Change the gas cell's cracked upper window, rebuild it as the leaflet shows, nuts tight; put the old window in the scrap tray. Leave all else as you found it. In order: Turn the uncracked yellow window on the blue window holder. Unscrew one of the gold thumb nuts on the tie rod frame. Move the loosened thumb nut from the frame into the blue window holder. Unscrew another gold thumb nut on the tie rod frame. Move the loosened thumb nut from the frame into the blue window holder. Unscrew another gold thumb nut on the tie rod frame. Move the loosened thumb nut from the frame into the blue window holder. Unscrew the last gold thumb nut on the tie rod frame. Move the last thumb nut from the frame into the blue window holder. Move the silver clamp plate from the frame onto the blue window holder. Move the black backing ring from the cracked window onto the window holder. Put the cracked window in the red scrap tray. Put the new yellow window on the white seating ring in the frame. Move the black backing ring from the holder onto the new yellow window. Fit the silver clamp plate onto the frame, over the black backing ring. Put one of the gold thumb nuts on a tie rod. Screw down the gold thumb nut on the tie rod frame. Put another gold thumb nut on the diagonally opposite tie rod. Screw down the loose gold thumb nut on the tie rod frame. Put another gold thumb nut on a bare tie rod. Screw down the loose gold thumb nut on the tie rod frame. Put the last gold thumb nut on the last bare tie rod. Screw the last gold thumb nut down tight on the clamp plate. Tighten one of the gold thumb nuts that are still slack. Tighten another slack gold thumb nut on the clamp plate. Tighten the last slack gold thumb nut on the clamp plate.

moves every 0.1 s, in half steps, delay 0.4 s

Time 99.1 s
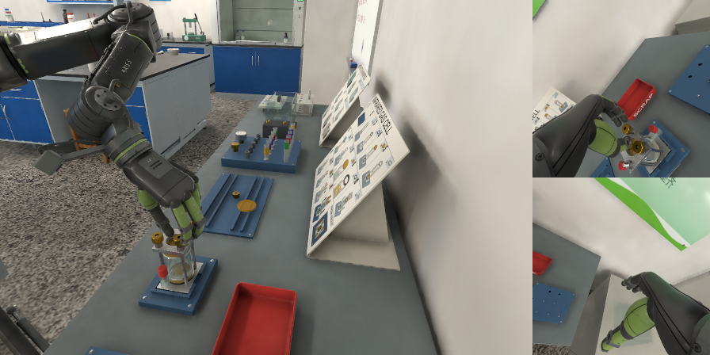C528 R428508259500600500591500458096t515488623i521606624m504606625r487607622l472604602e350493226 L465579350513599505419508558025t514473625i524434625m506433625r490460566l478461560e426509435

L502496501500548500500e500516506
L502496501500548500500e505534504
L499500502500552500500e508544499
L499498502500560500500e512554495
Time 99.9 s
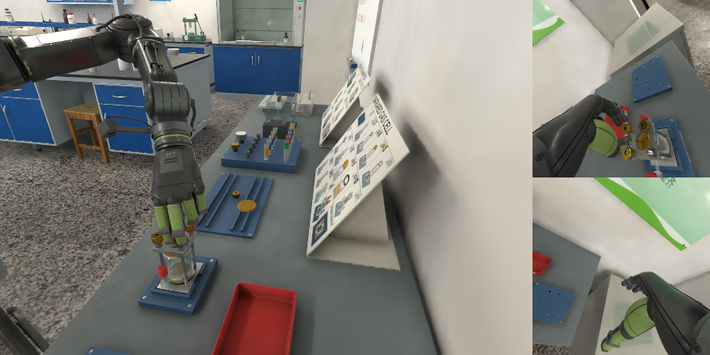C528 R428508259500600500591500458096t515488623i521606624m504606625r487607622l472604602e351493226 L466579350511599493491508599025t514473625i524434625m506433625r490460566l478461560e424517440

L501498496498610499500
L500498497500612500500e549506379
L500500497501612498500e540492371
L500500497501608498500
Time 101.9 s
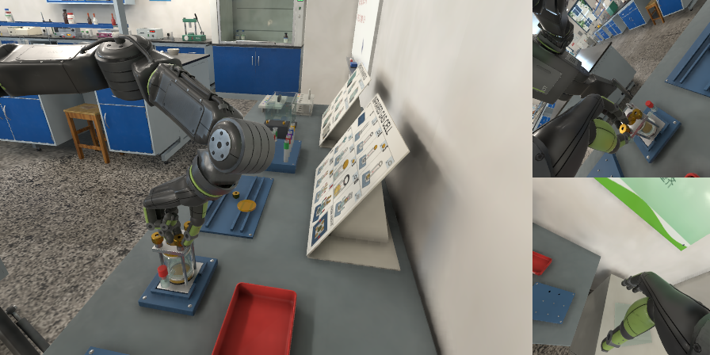C528 R428508258500600500591500458096t515488623i521606624m504606625r487607622l472604602e351494226 L466580349487599493591509459011t515466624i524440625m507439626r490460563l479461557e441519388

L493498505500382500500t503482494l500500498e475492624
L495496503500382500500i498507498r500499497l500499498e462494626
L495496503500382500500l500499498
L493496502498390499500e452484598
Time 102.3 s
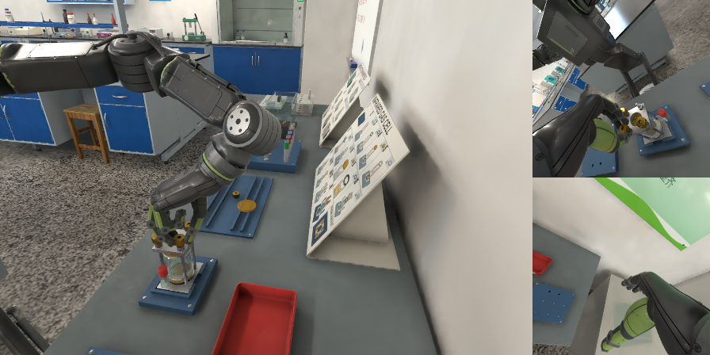C528 R428508259500600500591500458096t515488623i521606624m504606625r487607622l472604602e351494226 L466580350494599487596509525010t514465624i524440625m506440625r490460560l479460555e440519406

L494498500498402499500i498509497r500499498l500499498
L494498500498414499500
L496498499498432499500
L497498500498448499500r499498499e485466511
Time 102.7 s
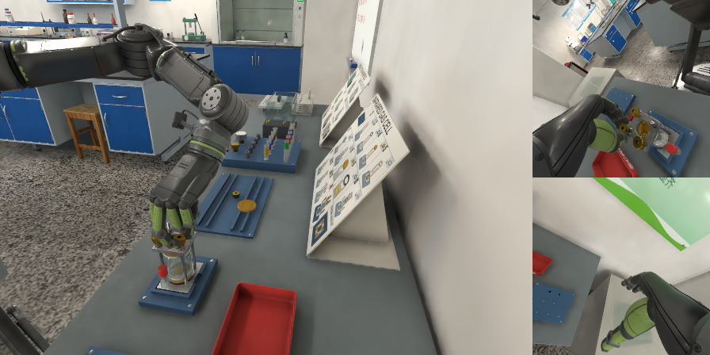C528 R428508259500600500591500458096t515488623i521606624m504606625r487607622l472604602e351494226 L466580350506599488543508590010t514464624i524439625m506439625r490459558l478459552e430516431

L497498500500456500500
L497498500501458498500
L497498500501458498500e497472495
L496498499500458500500e499498502
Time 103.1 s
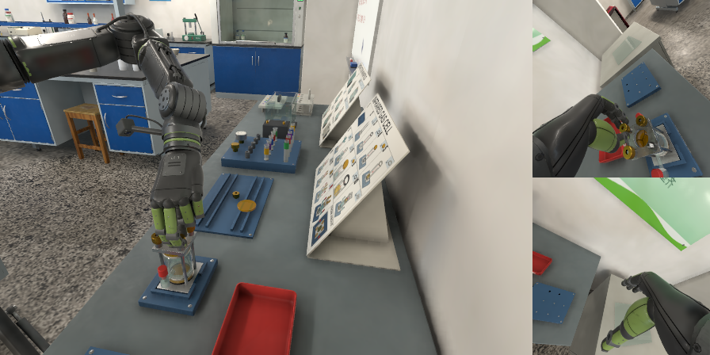C528 R428508259500600500591500458096t515488623i521606624m504606625r487607622l472604602e351494226 L466580350510599492496508600010t514464624i524439625m506439625r490458556l478458551e425513438

L496498499500454500500e502516504
L497498500500452500500e506528502
L498498499500452500500e510532498
L498498499498452499500e513534491
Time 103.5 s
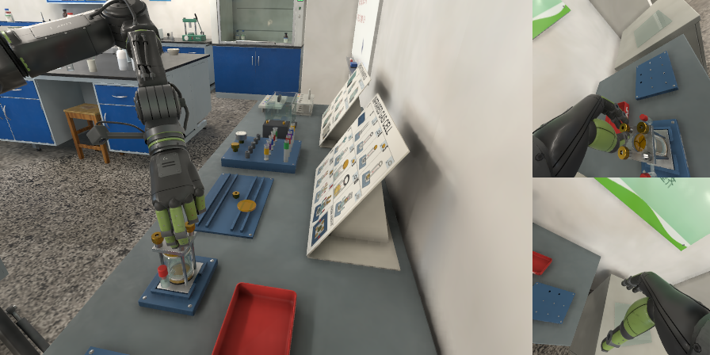C528 R428508259500600500591500458096t515488623i521606624m504606625r487607622l472604602e351494226 L466580350513599497461508592010t514464624i524439625m507439625r489457556l478458551e423505438

L498498499500440497500e522538477
L500498497500416500500t504484494e539530449
L501498496500398500500
L503498497500388500500
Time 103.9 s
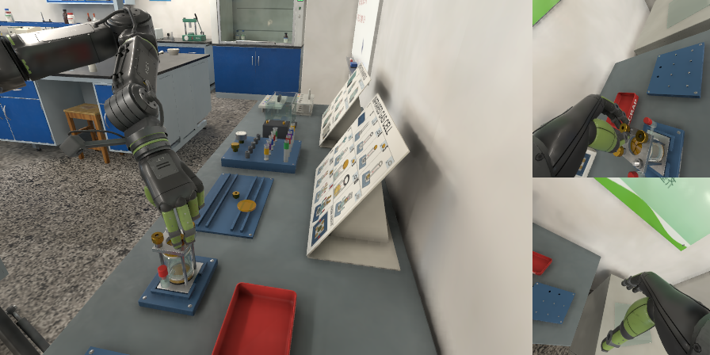C528 R428508259500600500591500458096t515488623i521606624m504606625r487607622l472604602e351494226 L465580350513599502432508572010t514464624i524439625m507439625r489457556l478458551e424512438

L503498497503382500500e550488372
L501498498503382500500e537486371
L500498500503384500500e522476376
L500500503503382503500e508458380
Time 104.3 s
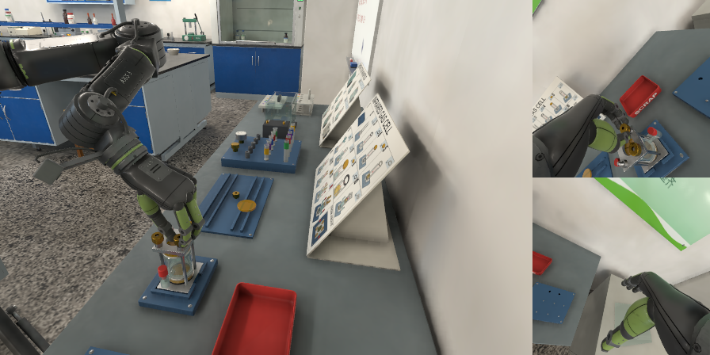C528 R428508259500600500591500458096t515488623i521606624m504606625r487607622l472604602e351494226 L465580350510599509402508520010t516465624i524440625m507440625r489457556l478458551e431515428

L502498504504382501500t501482494e499460391
L505498504503382500500e495478408
L505498504500390500500e497500434
L502496504500412500500e498512459
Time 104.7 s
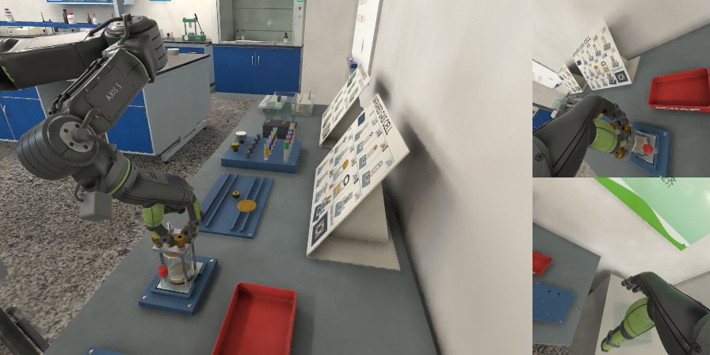C528 R428508259500600500591500458096t515488623i521606624m504606625r487607622l472604602e351494226 L465580349497599513429508430010t516466624i524440625m506441625r489457556l478458551e440510396

L500498506500438500500t502489497i499504499m500505498e498508475
L500498506500468500500t501498500i500501500m500501500
L499496504500488500500t500502500i500498500m500498500
Lt501503500i500496500m500496500
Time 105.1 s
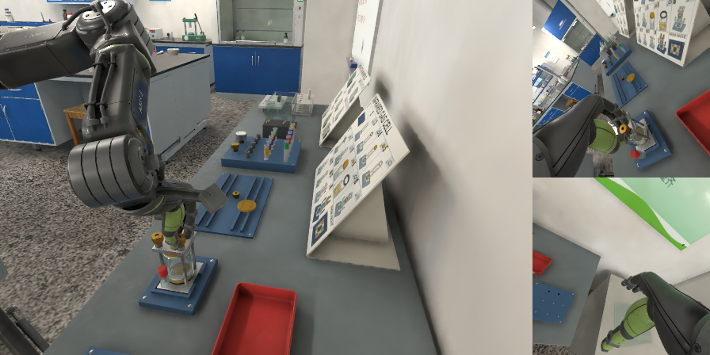C528 R428508258500600500591500458096t515488623i521606624m504606625r487607622l472604602e351494226 L466580349489599510493509401010t514466624i524441625m506440625r489457556l478458551e440508384

Lt501506500i500493500m500493500r500501501l500501501
Lt501506499i500494500m500495500
Lt501504499i500497500r500502506l501502505
L499498502t500501500r500501504l501501504
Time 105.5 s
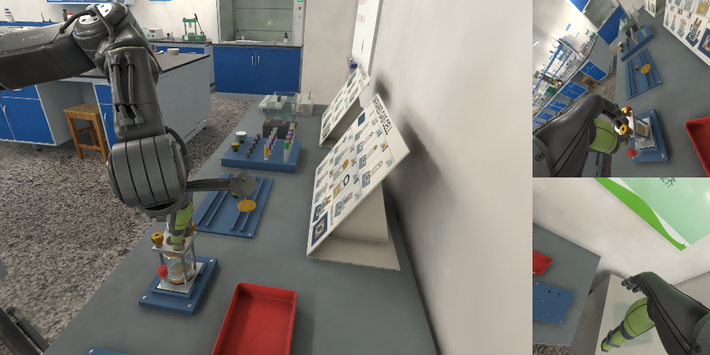C528 R428508259500600500591500458096t515488623i521606624m504606625r487607622l472604602e351494226 L466580349487599507515509402016t514469625i524439625m507438625r489457556l478458551e440509381

L499498502500508500500r500501507l501502504
L497494500500530500500t500499500l501501503
L497490500497558500500r500501505
L496490499497586500500r500500502l501500502
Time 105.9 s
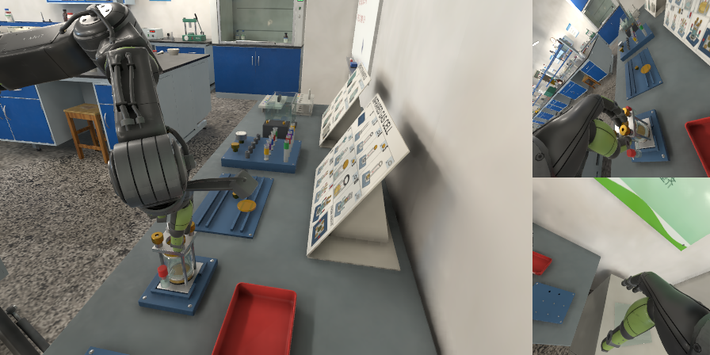C528 R428508259500600500591500458096t515488623i521606624m504606625r487607622l472604602e351494226 L466580349487599507515509402026t515474624i524433625m507433625r490459560l478460555e440509381

L494492500500602500500e493462536
L493496502500608500500l500500501e491460547
L495498503500610500500
L496498502498610499500l500499501e494498590
